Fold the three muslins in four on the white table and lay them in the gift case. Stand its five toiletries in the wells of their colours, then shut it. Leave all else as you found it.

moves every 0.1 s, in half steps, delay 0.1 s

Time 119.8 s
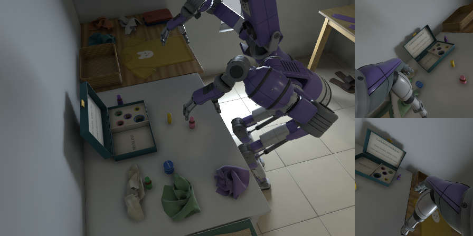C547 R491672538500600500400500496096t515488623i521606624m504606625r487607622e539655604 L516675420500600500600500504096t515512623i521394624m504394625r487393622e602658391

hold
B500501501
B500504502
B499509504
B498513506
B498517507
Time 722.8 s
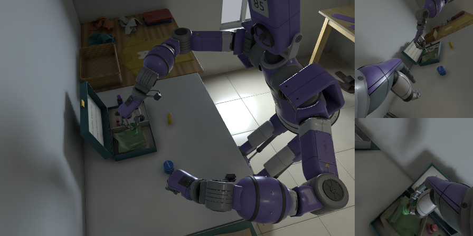C547 R444706437500600500413500450010t515533624i524554625m506560625r490542556e499658515 L493697354480597517575526439013t515473624i515433626m506456574r490460566e591671334

R469498578500512500500
R470498576503510499500
R468500575503510499500
R467500574500510500500
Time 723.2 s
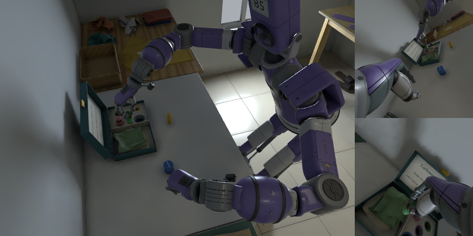C547 R437706454500600500409500458009t515533624i524553625m506561625r490543556e501658526 L493697354480597517575526439013t515473624i515433626m506456574r490460566e591671334

R468500572500510500500
R466500571500512500500e510496525
R463502569500510500500e507496519
R455506569500510500500e506502513
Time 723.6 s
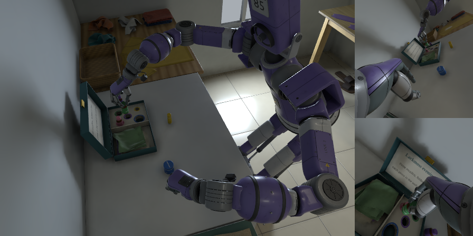C547 R429706470500600500406500465009t515533624i524553625m506561625r490543556e504658533 L493697354480597517575526439013t515473624i515433626m506456574r490460566e591671334

R448512569500510500500e502506504
R453518551502510501500
R462528533502508501500
R474552514m499491496
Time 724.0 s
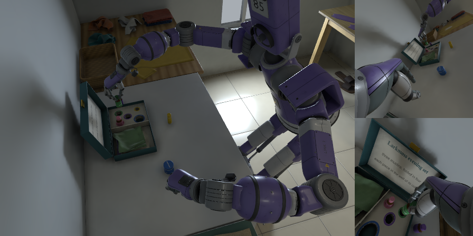C547 R419710483500600500404501472009t515533624i524553625m506561625r490543556e504659533 L493697354480597517575526439013t515473624i515433626m506456574r490460566e591672334

R482566502499502502500
R490548501
R497516501
hold
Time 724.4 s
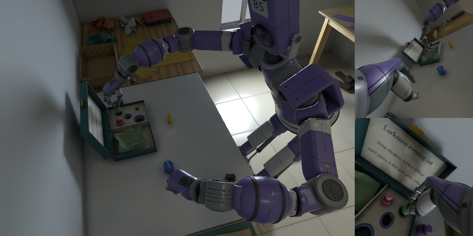C547 R415720484500600500404500473009t515533624i524553625m505561625r490543556e503665530 L493697354480597517575526439013t515473624i515433626m506456574r490460566e591672334

hold
hold
R498504499
R498506499
R499508497
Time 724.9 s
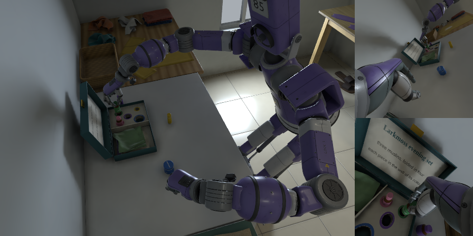C547 R415720484500600500404500474009t515533624i524553625m505561625r490543556e503665530 L493697354480597517575526439013t515473624i515433626m506456574r490460566e591672334

R501508498
R500508500
R499508502
R500508500
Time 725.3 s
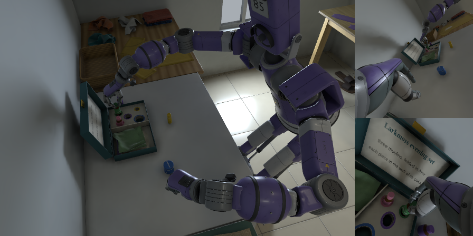C547 R415722484500600500404500474009t515533624i524553625m505561625r490543556e503666529 L493697354480597517575526439013t515473624i515433626m506456574r490460566e591672334

R500508500
R500508500
R500508500
R500508500
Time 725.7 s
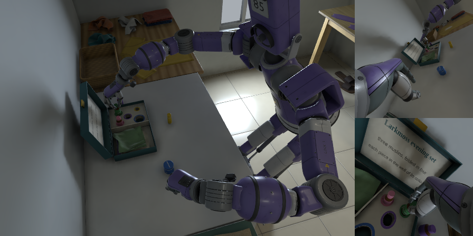C547 R415724484500600500404500473009t515533624i524553625m505561625r490543556e503667529 L493697354480597517575526439013t515473624i515433626m506456574r490460566e591672334

R500508500
hold
hold
hold
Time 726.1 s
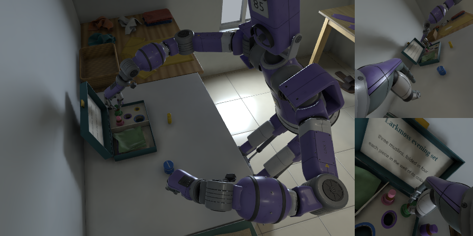C547 R415725484500600500404500473009t515533624i524553625m505561625r490543556e503667529 L493697354480597517575526439013t515473624i515433626m506456574r490460566e591672334

R500502500
R500506500
R500508500
R500508500
R500508500
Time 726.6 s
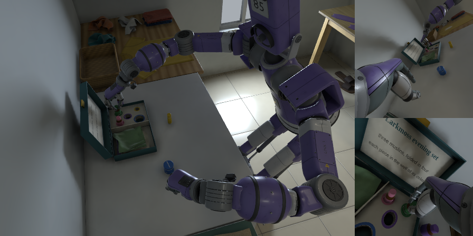C547 R415726484500600500404500474009t515533624i524553625m505561625r490543556e503668528 L493697354480597517575526439013t515473624i515433626m506456574r490460566e591672334

R500508500
R500506500
hold
hold
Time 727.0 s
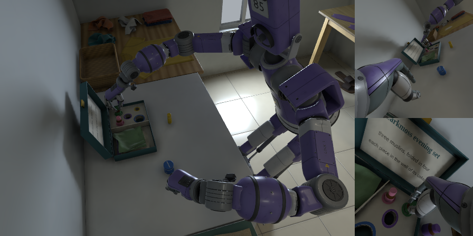C547 R415728484500600500404500474009t515533624i524553625m505561625r490543556e503669528 L493697354480597517575526439013t515473624i515433626m506456574r490460566e591672334

Rt500510497i499497499m500493497
Rt500503499i500499500m500497499
Rt500499500i500501500m500501500
R500502500t500499500i500501500m500501500
Rt500499500i500502500m500502500
Rt500498500i500503500m500502500
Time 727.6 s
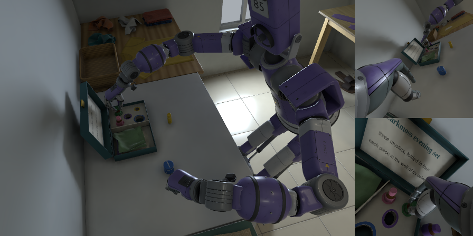C547 R415728484500600500404500473012t515531624i524554625m505562626r490543556e503669528 L493697354480597517575526439013t515473624i515433626m506456574r490460566e591672334

Rt500494500i500508500m500506500r500499502
Rt500489500i500515500m500510500r500499505
Rt500488500i500517500m501511500r500497506
Rt500493500m501506500r500498506
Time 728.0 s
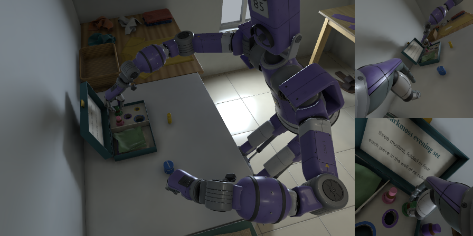C547 R415728484500600500404500474026t515525624i524563625m505569626r490542558e503669528 L493697354480597517575526439013t515473624i515433626m506456574r490460566e591672334

Rr500499505
hold
Rr500500502
hold
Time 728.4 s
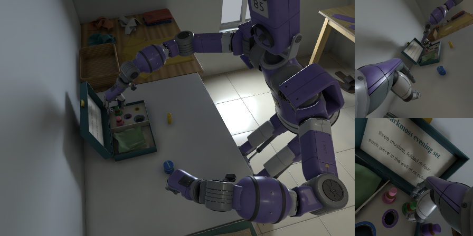C547 R415728484500600500404500473042t515518624i524575625m506575626r490540565e503669528 L493697354480597517575526439013t515473624i515433626m506456574r490460566e591672334

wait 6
R500474500
R500450500e498470506
R501450503500502500500
R500462507500504500500
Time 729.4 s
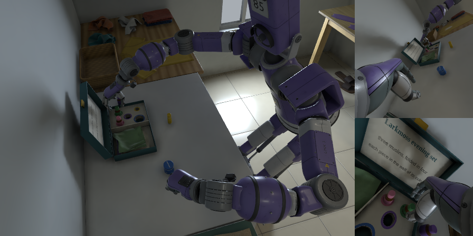C547 R415723484500600500404500473042t515518624i524575625m506575626r490540566e503666529 L493697354480597517575526439013t515473624i515433626m506456574r490460566e591672334

R499474523501506498500
R497478541500510500500
R497484556500512500500
R496490557500512500500
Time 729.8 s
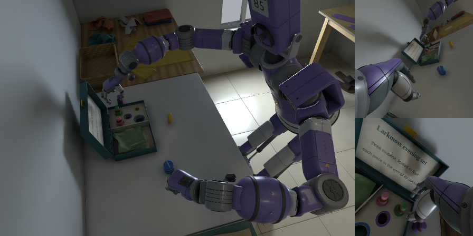C547 R415716489500600500402500479042t515518624i524575625m506575626r490540566e504663532 L493697354480597517575526439013t515473624i515433626m506456574r490460566e591671334

R496496554500512500500
R498504551500512500500
R499512549500514500500
R498514544500514500500
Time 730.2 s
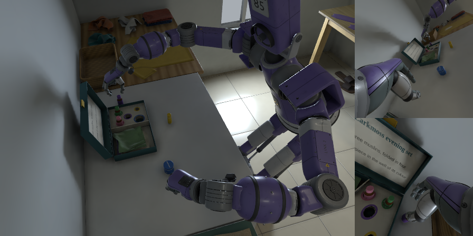C547 R414715501500600500401500488042t515518624i524575625m506575626r490540566e506662538 L493697354480597517575526439013t515473624i515433626m506456574r490460566e591671334

R497510527
R499504509
hold
hold
